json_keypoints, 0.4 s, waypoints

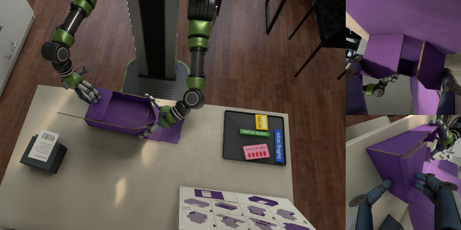R 449 -172 68, 46 71 -54, 7 57 82, 48, tips 0 -33 145, 12 33 146, -12 30 146. L 483 44 49, -11 -87 -48, 99 -4 -14, 126, tips 0 88 138, 12 -84 142, -12 -89 139. Base. Camera 879 193 1034, -39 -3 -92, -12 99 2
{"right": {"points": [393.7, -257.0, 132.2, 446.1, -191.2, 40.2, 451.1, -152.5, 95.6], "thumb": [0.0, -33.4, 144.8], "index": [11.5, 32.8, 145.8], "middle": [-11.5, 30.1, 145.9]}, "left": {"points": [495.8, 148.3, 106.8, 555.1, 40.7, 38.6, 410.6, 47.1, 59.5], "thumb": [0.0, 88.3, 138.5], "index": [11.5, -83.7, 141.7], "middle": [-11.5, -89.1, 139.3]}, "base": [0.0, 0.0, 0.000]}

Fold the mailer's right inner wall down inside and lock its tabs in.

{"right": {"points": [393.2, -200.9, 150.1, 447.7, -192.1, 39.6, 453.2, -138.6, 61.9], "thumb": [0.0, -28.6, 144.7], "index": [11.5, 26.0, 145.7], "middle": [-11.5, 26.5, 145.8]}, "left": {"points": [494.2, 147.3, 103.3, 554.2, 39.7, 35.8, 409.6, 46.0, 55.2], "thumb": [-1.0, 75.4, 145.3], "index": [11.5, -69.6, 147.6], "middle": [-10.5, -74.7, 146.4]}, "base": [0.0, -0.1, 0.000]}
